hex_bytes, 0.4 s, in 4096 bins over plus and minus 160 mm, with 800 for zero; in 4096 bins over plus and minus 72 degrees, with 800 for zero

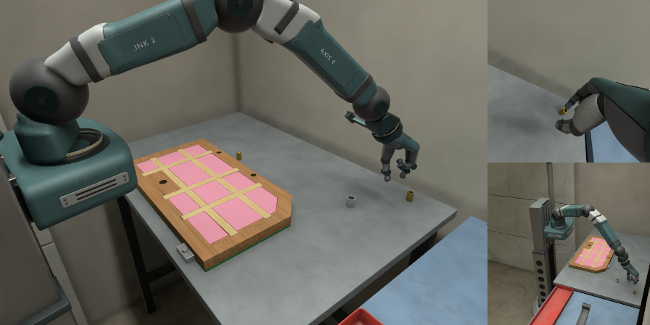R 366 450 728, -1 100 -1, 97 1 24, 16, tips 15 25 125, 16 68 125, 6 44 74. Base. Camera 524, -2 48 88, 100 5 0

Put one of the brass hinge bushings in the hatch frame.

73B9B18DB8007F8816D66800800800800800800800800800800800800
